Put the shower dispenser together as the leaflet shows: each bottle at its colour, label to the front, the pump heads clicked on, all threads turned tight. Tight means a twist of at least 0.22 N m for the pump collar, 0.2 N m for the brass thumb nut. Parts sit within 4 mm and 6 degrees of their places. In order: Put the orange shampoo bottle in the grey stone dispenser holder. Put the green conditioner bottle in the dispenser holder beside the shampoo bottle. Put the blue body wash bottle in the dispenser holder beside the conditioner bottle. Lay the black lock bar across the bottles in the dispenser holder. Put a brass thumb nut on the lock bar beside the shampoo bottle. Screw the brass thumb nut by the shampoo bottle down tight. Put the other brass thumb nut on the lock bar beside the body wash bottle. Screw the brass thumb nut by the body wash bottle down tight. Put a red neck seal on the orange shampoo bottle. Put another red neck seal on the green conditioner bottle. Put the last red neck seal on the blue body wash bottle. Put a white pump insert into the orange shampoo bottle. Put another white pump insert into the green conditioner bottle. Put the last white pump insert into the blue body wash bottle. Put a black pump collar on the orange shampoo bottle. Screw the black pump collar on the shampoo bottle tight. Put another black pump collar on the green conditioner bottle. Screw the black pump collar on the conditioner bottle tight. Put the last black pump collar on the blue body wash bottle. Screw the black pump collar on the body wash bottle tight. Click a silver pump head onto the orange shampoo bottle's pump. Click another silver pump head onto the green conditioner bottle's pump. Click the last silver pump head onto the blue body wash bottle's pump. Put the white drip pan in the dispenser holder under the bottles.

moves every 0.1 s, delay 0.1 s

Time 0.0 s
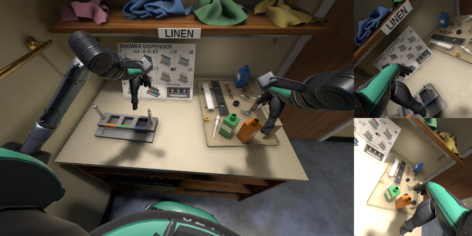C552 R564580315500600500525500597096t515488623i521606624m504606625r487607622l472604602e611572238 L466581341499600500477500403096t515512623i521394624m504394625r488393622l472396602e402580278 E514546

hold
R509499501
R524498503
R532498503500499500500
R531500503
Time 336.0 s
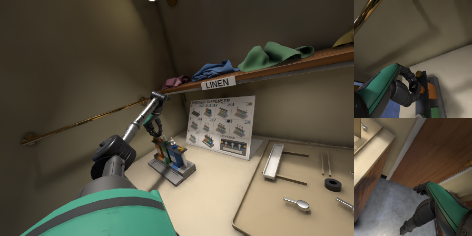C516 R592587208500600500592500540096t515488623i521606624m504606625r487607622l472604602e554583127 L451566427500600499588499452026t515473624i523432625m506431625r490457556l478458551e439541341 E567509

L500505499
L500505500
L500506500
L500500500
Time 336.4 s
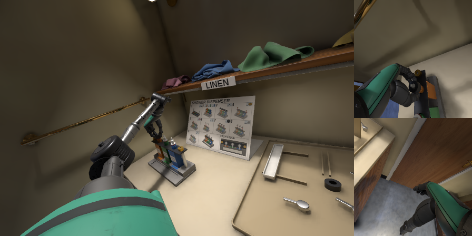C516 R592587208500600500592500540096t515488623i521606624m504606625r487607622l472604602e554583127 L451568428500600499588500452026t515473624i523432625m506431625r490457556l478458551e438542341 E567509

hold
hold
hold
hold
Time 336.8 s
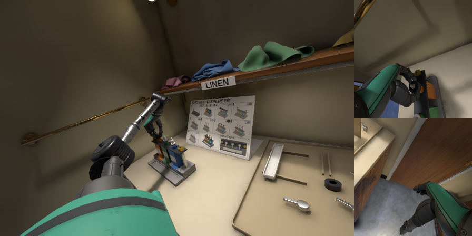C516 R592587208500600500592500540096t515488623i521606624m504606625r487607622l472604602e554583127 L451568427500600499588499452027t515473624i523432625m506431625r490457556l478458551e438541341 E567509

hold
L499497500
L499496500
L500496500t502486497i499507498
hold
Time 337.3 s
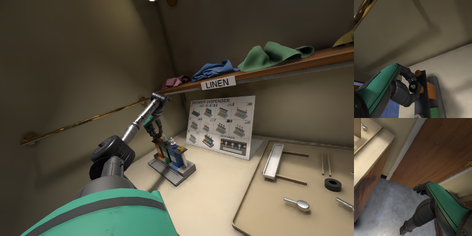C516 R592586208500600500592500540096t515488623i521606624m504606625r487607622l472604602e554583127 L451567427500600499588499452027t515473624i523432625m506431625r490457556l478458551e438541341 E567509

hold
L500500500
hold
hold
hold
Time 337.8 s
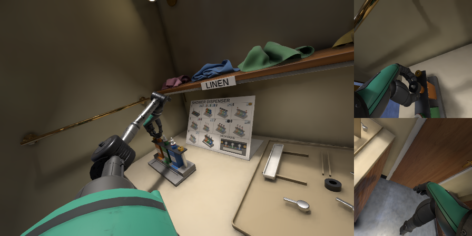C516 R592587208500600500592500540096t515488623i521606624m504606625r487607622l472604602e554583127 L451567427500600499588499452027t515474624i523433625m506432625r490457556l478458551e438541341 E567509

L499502499
L499504499
L500506500
L500506500
L500506500
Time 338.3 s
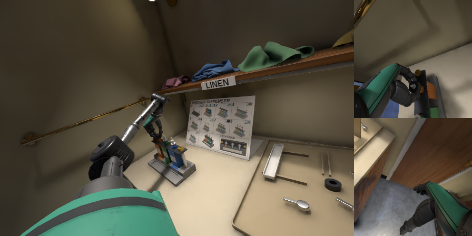C516 R592587208500600500592500540096t515488623i521606624m504606625r487607622l472604602e554583127 L451568427500600499588499452027t515474624i523433625m506432625r490457556l478458551e438541341 E567509

L500505500
L500503500
L500499500
hold
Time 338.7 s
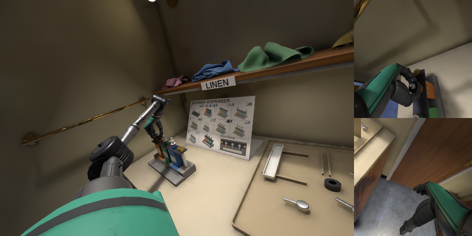C516 R592587208500600500592500540096t515488623i521606624m504606625r487607622l472604602e554583127 L451569427500600499588499452026t515474624i523433625m506432625r490457556l478458551e437542341 E567509

hold
hold
hold
hold
L500500500500521500500
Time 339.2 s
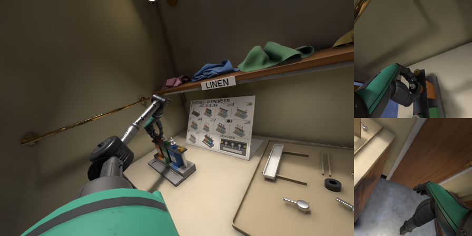C516 R592586208500600500592500540096t515488623i521606624m504606625r487607622l472604602e554583127 L451569427500600499588499452027t515474624i523433625m506432625r490457556l478458551e437541340 E567509

L500500500501543499500
L499499499501555499500
L499500499501556499500t500485496e463501475
L500500500501556499500
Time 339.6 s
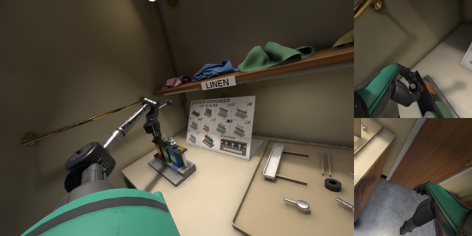C516 R592586208500600500592500540096t515488623i521606624m504606625r487607622l472604602e555583127 L451570427499600498539499408026t516474624i523433625m506432625r490457556l478458551e422540331 E567509

L501499500501557498500
L500499500501557498500
L500499500501556498500
L500498501502555499500
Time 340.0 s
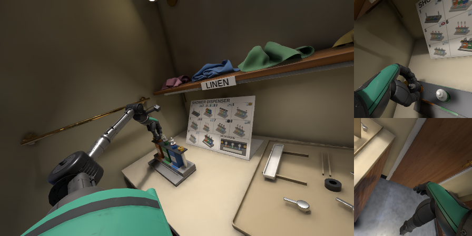C516 R592586208500600500592500540096t515488623i521606624m504606625r487607622l472604602e554583127 L451570427500600498455498411027t515474624i523433625m506432625r490457556l478458551e418543329 E567509

L500498501502552499500t499488497i500505499m500506498
L501498501502538499500t500495499i500502499m500502499
L501498500501519499500t499500500i500499500m500499500
L500498500500489500500t499500500i500498500m500498500e492504495
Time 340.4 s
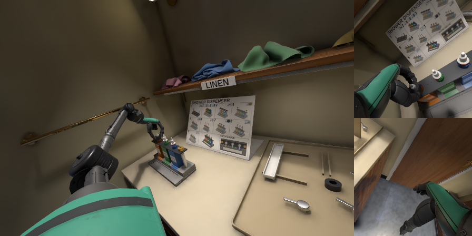C516 R592586208500600500592500540096t515488623i521606624m504606625r487607622l472604602e554583127 L451570427500600499421500438029t516476625i523433625m506432625r490457556l478458551e427543335 E567509

L500499500499464501500t499500499i500497500m500497500
L500500499499449500500t499501499i500497500m500497500
L501501499499446500500t500503500i500496500m500496500
L501501499499444500500i500498500e493492494
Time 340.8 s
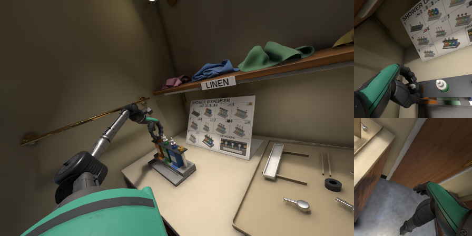C516 R592586208500600500592500540096t515488623i521606624m504606625r487607622l472604602e554583127 L451570427500600499479499402036t515479624i523428625m506428625r490457556l478458551e418543328 E567509

L501500500499442501500t500503500r500501502l500501501
L501500501499441501500i500499500m500499500r500502504l500500503
L500501501499441501500t500499500i500498501r500502509l501503508
L500501501499441501500t500495500i500504500m500504500r500501508
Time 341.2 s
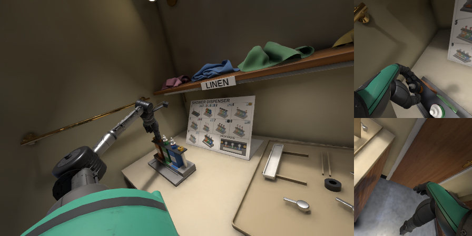C516 R592586208500600500592500540096t515488623i521606624m504606625r487607622l472604602e554583127 L451569427501600499548499412039t515480624i523427625m506426625r490459561l478459555e423540332 E567509

L500500501499441501500t500490500i500509500m500508500
L500501499499456501500t500496500i500504500m500504500r500500502l500500502
L500502498499480501500t500501500i500504500
Lt502496499i500501500m500502499
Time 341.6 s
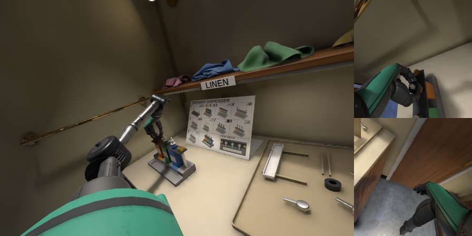C516 R592587208500600500592500540096t515488623i521606624m504606625r487607622l472604602e554583127 L451569427500600500588500453030t514476624i524432625m506431625r490460566l478461560e437541340 E567509

L499501499499501500500t502489498i499504499m500505499r500500498l501499498
Lt502487497i499504499m500505499r500500497
Lt501490498m500504499r500500497l501500497
L500500500t501489498m500505499r500500497l501500497
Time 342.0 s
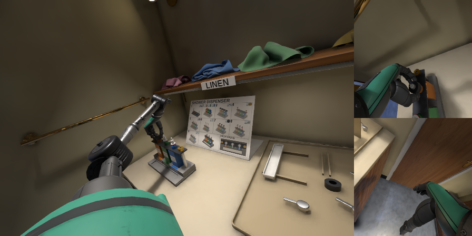C516 R592587208500600500592500540096t515488623i521606624m504606625r487607622l472604602e554583127 L451569427500600499588499452027t515474624i524433625m506432625r490460563l479461557e437541340 E567509

L500500500500505500500t501487497i499506498m500506498r500500497
L500500500500524500500t501485496i499507498m500507497r500500497l500500498
L499500499500543500500r500500497l500500498e460497477
L499499499501554499500t501484496m500507498l500500498
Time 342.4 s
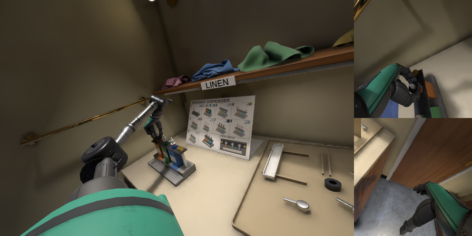C516 R592587208500600500592500540096t515488623i521606624m504606625r487607622l472604602e554583127 L451570427499600499570500428026t515474624i524433625m506432625r490460560l479460554e429540336 E567509

L500499499501556498500r500499497l500499498
L500499500501556499500
L500499500501557499500e484508488
L500499500501557499500t500485496i499508498r500499499l500499499
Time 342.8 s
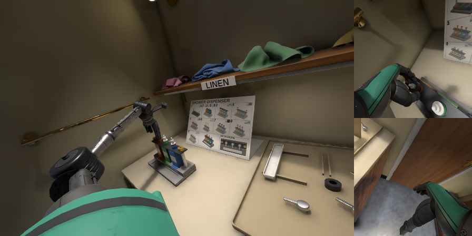C516 R592587208500600500592500540096t515488623i521606624m504606625r487607622l472604602e554583127 L451570427499600498499498400026t515474624i524433625m506432625r490459557l479459552e418541328 E567509

L500498501501556498500
L500498501501555498500
L500498501502551498500t500489497i499506499m500505498r500499499
L501498501502536498500t500496499i500502499m500502499r500500499
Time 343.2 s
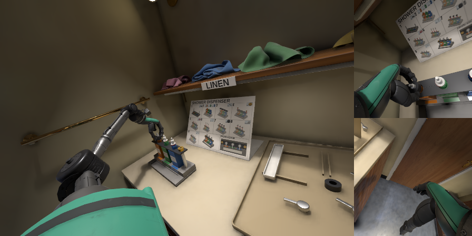C516 R592587208500600500592500540096t515488623i521606624m504606625r487607622l472604602e554583127 L451570427499600498431498428026t516474624i524433625m506433625r490458557l478459552e424543333 E567509

Lt499500500i500499500m500499500r500501500
L501498500500487500500t499500500i500498500m500498500r500501501
L500499500499462501500t499500499i500497500m500497500e473505480
L500500499499449501500t499500499i500497500m500496500
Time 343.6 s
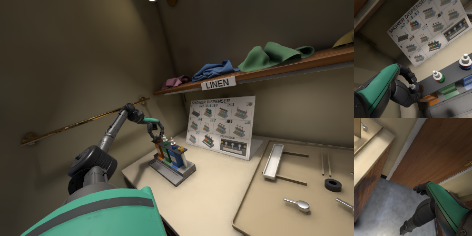C516 R592587208500600500592500540096t515488623i521606624m504606625r487607622l472604602e554583127 L451570427500600499438499421031t515477624i524431625m506431625r490459557l478459552e422543331 E567509

L501500499499447500500t500503500i500495500m500495500r500500501l500501501
L501500499500447500500t500504500r500501504l500500503
L501500500500447500500l500501503
L500500501499447501500r500500506l501503504
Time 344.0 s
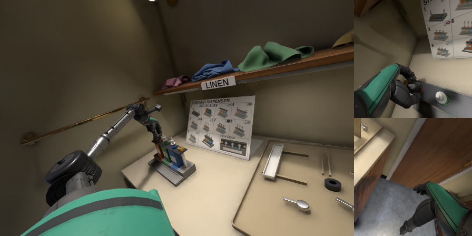C516 R592586208500600500592500540096t515488623i521606624m504606625r487607622l472604602e554583127 L451570427501600499516499401039t515481624i524426625m506426625r490460561l478460555e418540328 E567509

L500500501499447501500l501502503e524498519
L500501501499447501500l501501503
L500501500499447501500t500498500i500502500m500502500r500500502l500499503
L500501500498446501500t500492500i500507500m500507500
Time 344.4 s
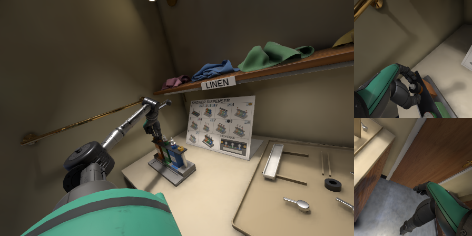C516 R592586208500600500592500540096t515488623i521606624m504606625r487607622l472604602e554583127 L451570427501600500572499430039t515481624i524427625m506426625r491459565l479461558e429540336 E567509

L500501500498450501500t500499500i500500501m501500500
L501502499498469501500t501494500i500502500m500502500r499500499l500500499
L501502498499489500500t501488498i499505499m500505499r500500497l500500497
L499500498500500500500t502483496i499509498m500509498r500500497l501500497
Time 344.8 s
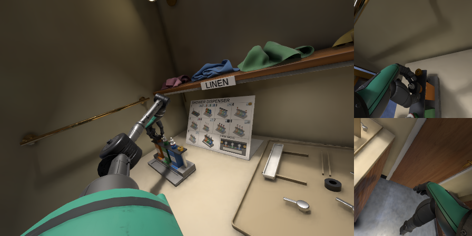C516 R592587208500600500592500540096t515488623i521606624m504606625r487607622l472604602e554583127 L451570427500600499595499469029t515474624i524431625m506429625r490460564l479461558e443542343 E567509

Lr500500497
L500500499t500488497m500508498r500500497l501499498
Lt500490498i499505499m500507498l500500498
Lt500491498i499504499r500500497l500500498
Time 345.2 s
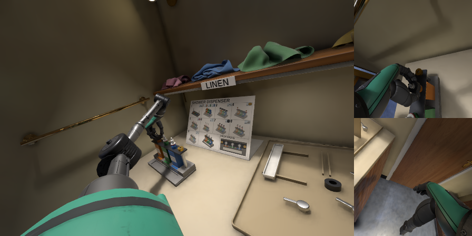C516 R592587208500600500592500540096t515488623i521606624m504606625r487607622l472604602e554583127 L451570427500600500595500468027t516473624i524432625m507430625r490460561l479460555e443542342 E567509

L500500500500510500500l500500498
L500499500500529500500m499506498r500499497l500499498
L499499499500545499500e453493478
L499499499500551499500t499489497m500507498l500499498
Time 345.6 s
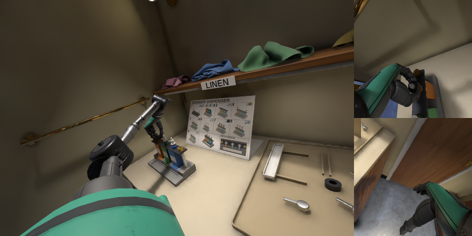C516 R592587208500600500592500540096t515488623i521606624m504606625r487607622l472604602e554583127 L451570427500600499579500438027t516473624i523432625m506431625r490459558l479459553e432540338 E567509

L500500499501551499500t499488497i500505499r499499499
L500499499501551499500t499486496i500506499m500508498l500499499
L500499499501551499500t499485496r499499499
L499499500501551498500i499507498m500509497r500499499
